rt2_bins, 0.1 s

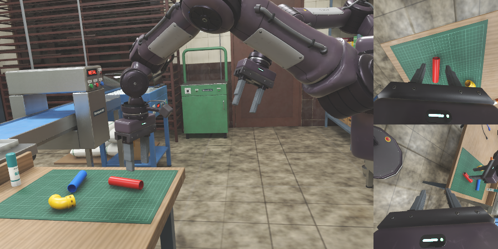R 405 165 188, -5 51 -86, 31 83 47, 50. L 484 479 76, 6 3 -100, -44 90 0, 50. Camera -213 796 340, 80 -55 -22, -58 -81 -6

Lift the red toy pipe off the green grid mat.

0 135 139 124 138 130 122 139 132 131 123 127 128 131 138
